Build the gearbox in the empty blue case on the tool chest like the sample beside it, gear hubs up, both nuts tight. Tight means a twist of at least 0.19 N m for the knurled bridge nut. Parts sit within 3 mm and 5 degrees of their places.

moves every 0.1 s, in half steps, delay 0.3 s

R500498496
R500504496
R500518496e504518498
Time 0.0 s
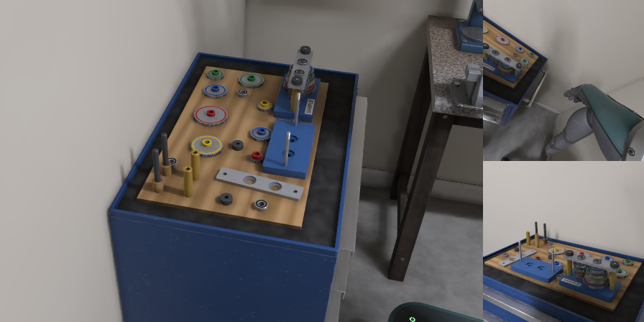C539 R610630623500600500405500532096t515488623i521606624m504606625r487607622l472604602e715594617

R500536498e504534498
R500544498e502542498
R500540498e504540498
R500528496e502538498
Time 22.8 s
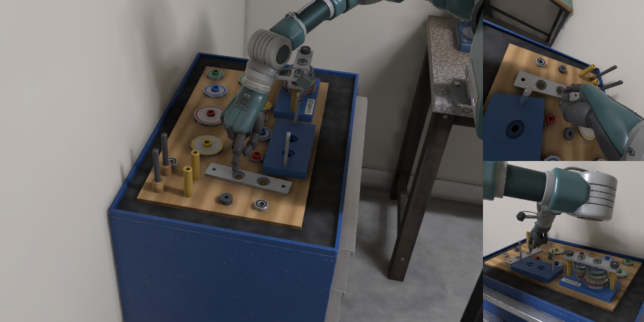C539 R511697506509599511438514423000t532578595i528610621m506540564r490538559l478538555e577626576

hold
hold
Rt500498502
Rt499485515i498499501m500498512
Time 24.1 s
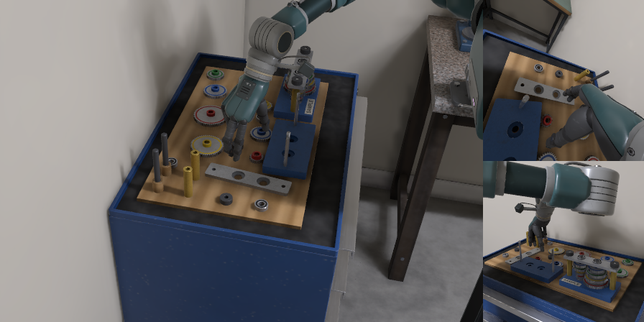C539 R511690505509599511438514423092t518496625i524606624m506600626r490540565l478538558e577624576

R505502484500504502500t500516501i500488501m500489500
R506502478498506502500t500512500i500489500m500488500
R506502472498508502500t500512500i500489500m500488500
R506502468498510502500t500513500i500489500m500488500
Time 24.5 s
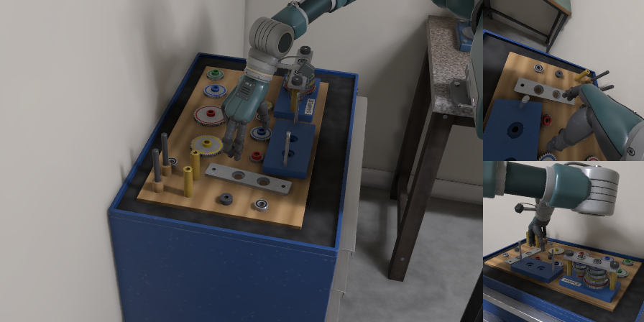C539 R511690504509599510438514423090t515494624i524599626m506600625r490540566l478539559e577624576

R509504463498510502500t500514500i500489500m500488500
R509506459496512504500t500511500i500489500m500488500
R509506457496512504500t500503500i500498500m500497500e487510487
R509504455496514504500t501517497i499491499m500491498r500501498l501501498e485510485
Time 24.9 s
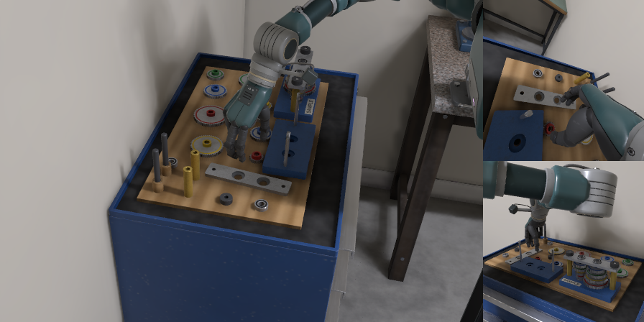C539 R512690500509599508433512426060t515510624i524585626m506585625r490540566l478539559e576625575

R509504453498514506500t500501500i500496500m500496500r499500500l501500500
R511506453498514506500t501508499i499493499m500494499
R511506453498512504500t502519494i499487497m500488497r500500498l500500499
R509506455496514504500t500496500i500501500m500501500r500500501l500500501
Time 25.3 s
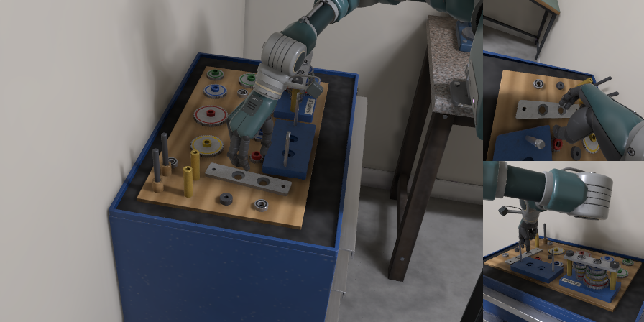C539 R514692491507600505427509432040t515521624i524576626m506576625r490540566l479539559e573627572

R509506455496514506500i501504501
R511506455498514506500m500507502
R511504457498512504500
R509504459498510504500t500498501
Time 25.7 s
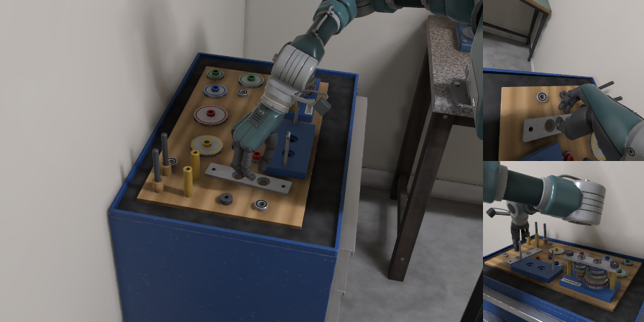C539 R515693482505600502420505440013t517537621i523564624m506565623r490540564l479539558e570632568

R508504464498510504500e487514479
R508504470500508504500
R506502476500506502500
R505502482500506502500
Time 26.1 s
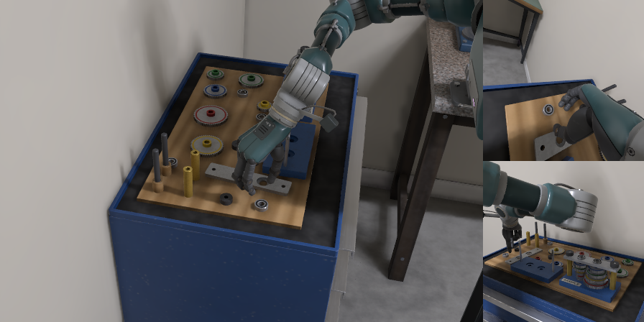C539 R517694473502600500415501447035t515521624i524572625m506572625r490540566l479539560e568638563

R503502486
hold
R502500496
hold
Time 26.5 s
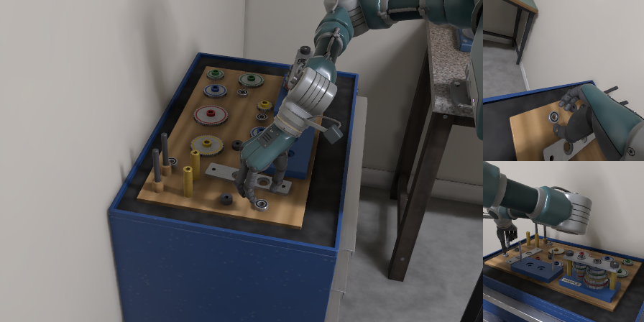C539 R518695468500600499412499452036t515521625i524572625m506572625r490540566l479539560e566640559

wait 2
R502502498
R502512498
R502526500500500498500
R504530500
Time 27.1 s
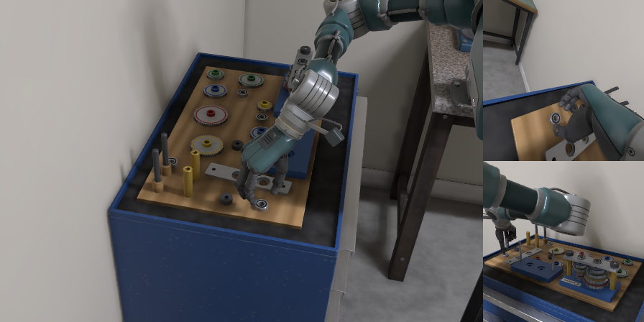C539 R518695468500600499412499452036t515521625i524572625m506572625r490540566l479539560e566641559

R504526498t500504500i500497500m500498500
R502516498t500506500i500495500m500495500
Ri500494500
Rt500505500i500494500m500495500
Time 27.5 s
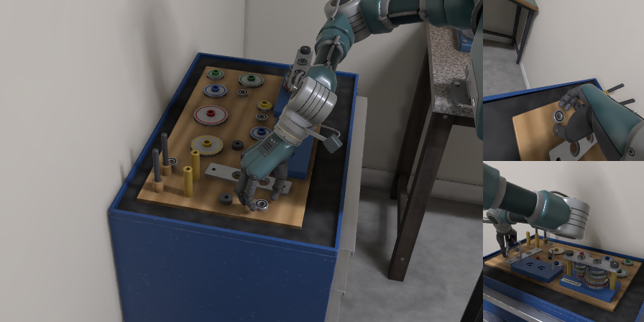C539 R518700468501600499412500452035t515521625i524572625m506572625r490540566l479539560e566643559

Rt500505500i500495500m500495500
Rt500503499i500499499m500499499
Rt500508498i499497499m500498499r500500498l500500498
Rt501512496i499495498m500496498r500500497l501500497
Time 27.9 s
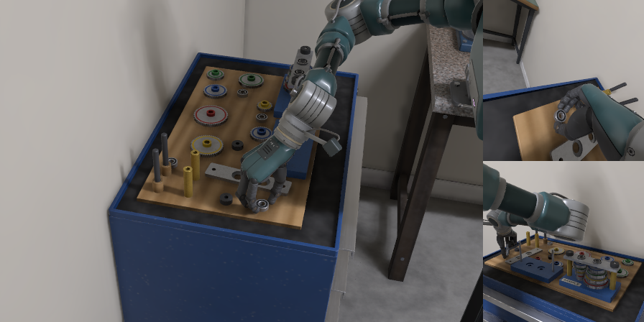C539 R518701468500600499412500452024t515527625i524566626m506566625r490540566l479539560e567644558

Rt501512496
R502494496t501512497i499493498m500494498r500500497l501501497
R502484498r500500497
R504466502l500500498
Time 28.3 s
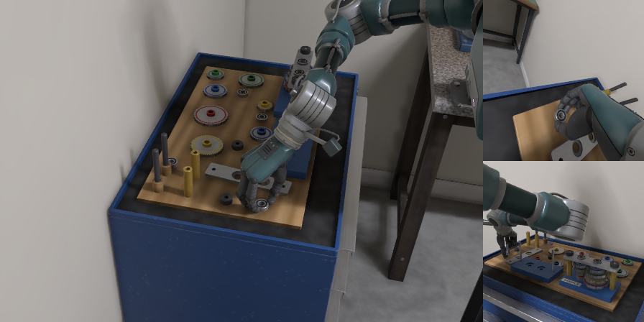C539 R518702468501600499412500452022t515529624i524565625m506566625r490540565l479539558e567644558

R505446508500502500500r500500497l500500498
R512428523500504500500e504458530
R521416546500508500500r500501497l500501498e517448547
R528414566500510500500e536448561
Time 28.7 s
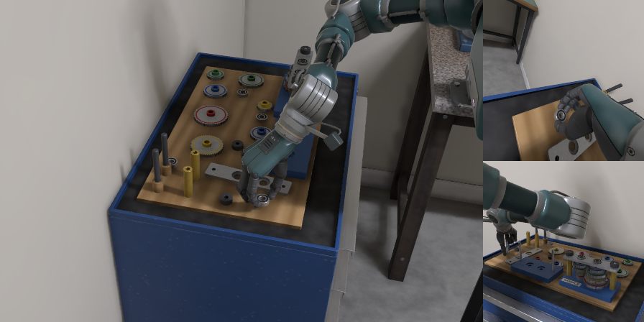C539 R518697469500600499412500452021t515529624i524565625m506566625r490540561l479540555e567643559

R533420576500512500500e550448566
R536432585500514500500r500501498l500501498
R538444591500514498500
R538474591500514498500
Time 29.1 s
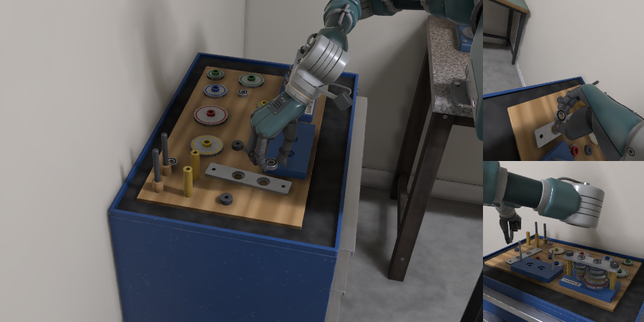C539 R523680479500600499409499458021t515529624i524565625m506566625r490541558l478540553e570633568

R536518585500512498500
R531562566502510500500r500502499
R519590541502506500500
R511592519e530526504
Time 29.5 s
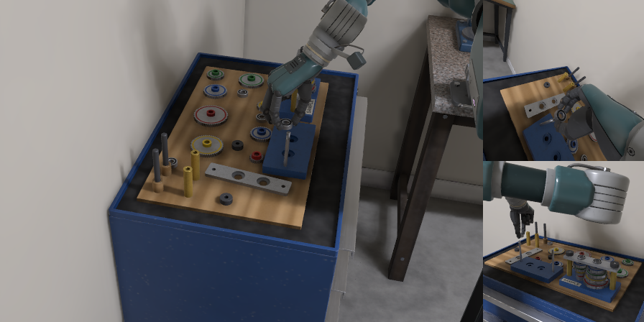C539 R530672499500600498406499467021t515529624i524565625m506566625r490541557l478541551e586625582

R504574504
R502544498
R504518498
R504504498
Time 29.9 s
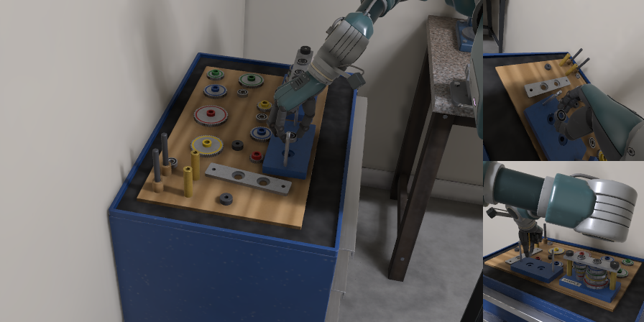C539 R534687507500600499404500471021t515529624i524565625m506566625r490543556l478541551e598629586

hold
hold
R500498496
hold
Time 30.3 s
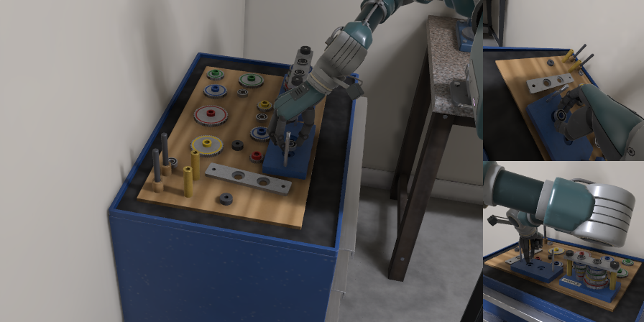C539 R534693507500600499404500471021t515529624i524565625m506566625r490543556l478541551e599631586

R498498496
hold
hold
hold
R502508498
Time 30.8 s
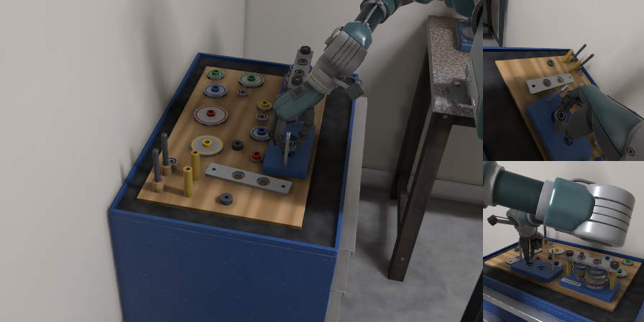C539 R534693507500600499404500471021t515529624i524565625m506566625r490543556l478541551e599631585

R502518498
R504520498
R502514498
R502508498
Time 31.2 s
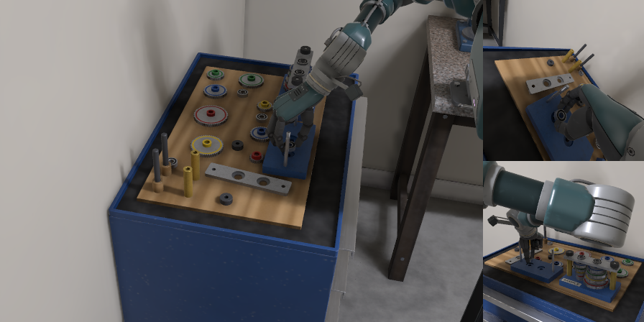C539 R533693507500600499404500471021t515529624i524565625m506566625r490543556l478541551e599631585

hold
hold
hold
hold
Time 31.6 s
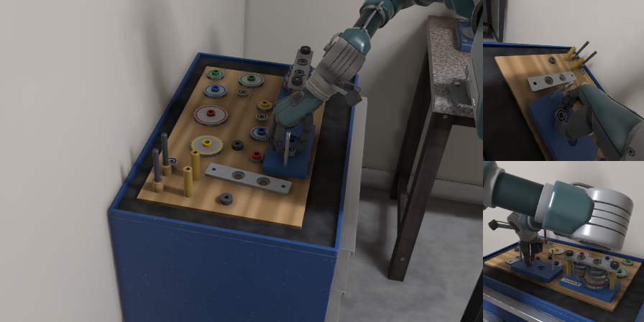C539 R534697507500600499404500471021t515529624i524565625m506566625r490543556l478541551e599633585

hold
R502498498
hold
hold
R502500498
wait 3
R502498496t501508498i499495499m499495498
Rt500503500i500498500m500498500
Rt500499500i500501500m500501500
Rt500499500i500501500m501502500
Rt500499500i500502500m500502500
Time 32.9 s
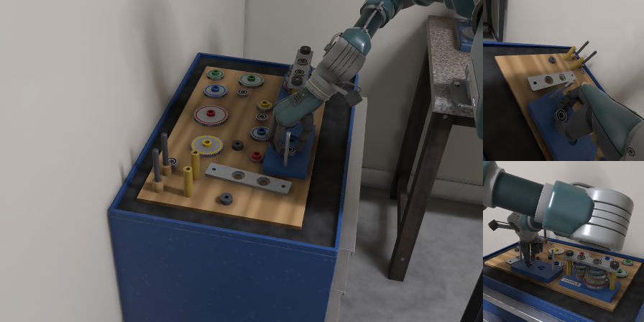C539 R534697507500600499404500471021t515529624i524565625m506566625r490543556l478541551e599633585

Rt500499500i500502500m500502500
hold
Rt500499500r500499501l500500501
Rt500498500i500501500r500498504l500500503
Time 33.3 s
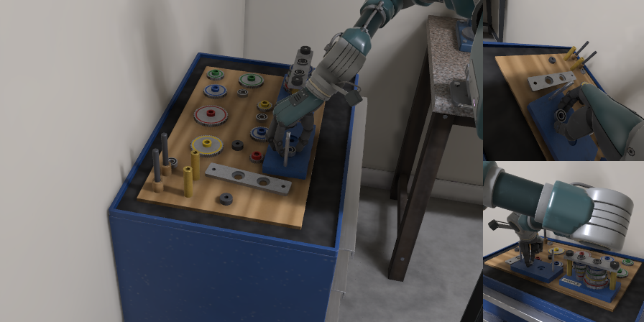C539 R534697507500600499404500471025t515527624i524567625m507568625r490543556l478541551e599633585

R500500496r500499503l500499503
R496500496r500498507l501498506
R494498496l501499503
R494498496r500500504l500500503
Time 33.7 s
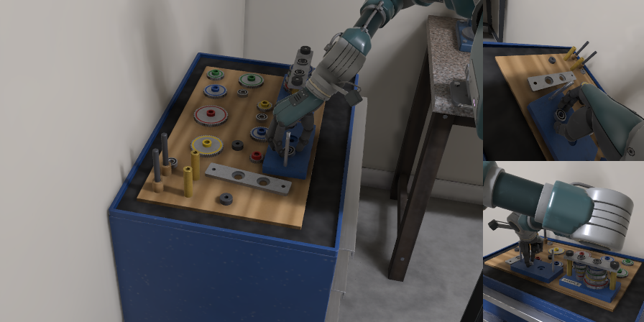C539 R534697507500600499404500471028t515526624i524568625m506569625r490542558l478541553e599633585

Rr500500502l500500502
Rt500497500i500503500m500503500r500500502
R506498498
R508498501l501500501
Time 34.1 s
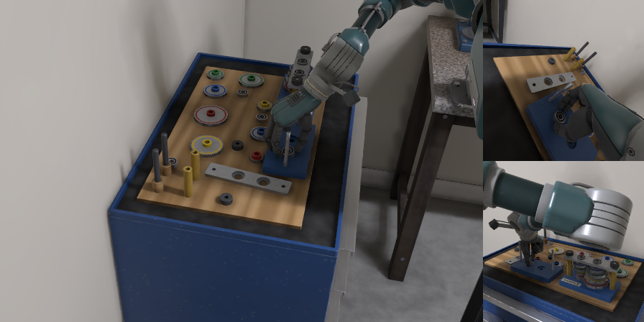C539 R532697507500600499404500471029t515525624i524569625m506569625r490541564l478540557e598633585

R508500501
R504500498
Rl500499501
hold
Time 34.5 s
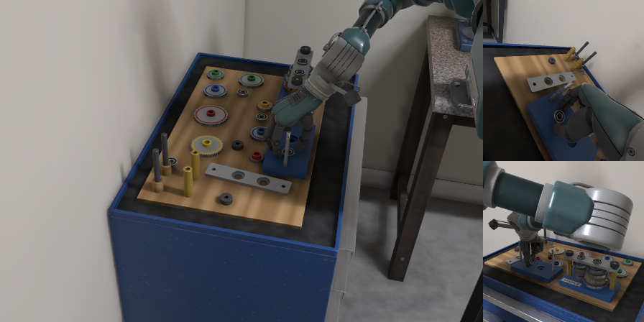C539 R533696507500600499404500471034t515522624i524571625m506572625r490540566l479540559e599633585

R502496498
R502476498
R500452504
R488434525502496500500
R478430553502490500500
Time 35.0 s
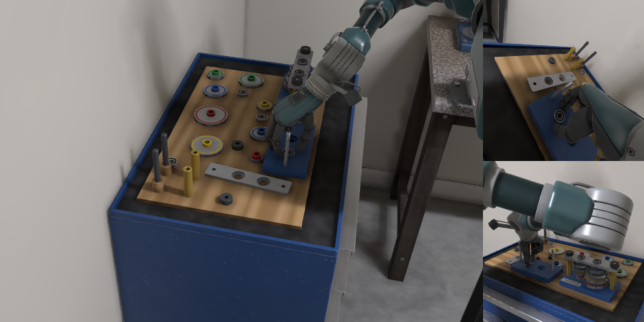C539 R533696507500600499404500471035t515522624i524571625m506572625r490540566l479539560e599633585

R468450580500486500500
R463478598500484500500
R461502606500482500500
R459516605500480500500e526476508
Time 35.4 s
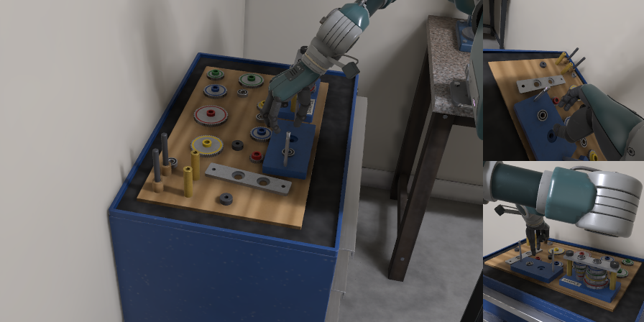C539 R530683515500600500406500466035t515522624i524572625m506572625r490540566l479539560e602625588

R461526604500480500500
R461528602500482500500
R463532600500482500500
R461530600502482500500
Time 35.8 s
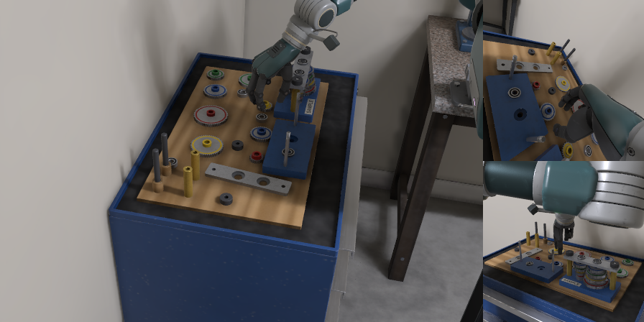C539 R523683534500600499410500456035t515522624i524572625m506572625r490540566l479539560e611619591

R463530598502480500500
R466528590500482500500
R473522570500486502500
R483514549502490502500
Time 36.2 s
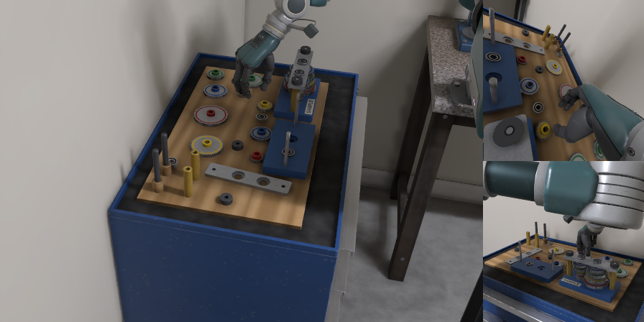C539 R513690559500600499417500444035t515522624i524572625m506572625r490540566l479539560e609619591

R492506524
hold
R502498498
hold
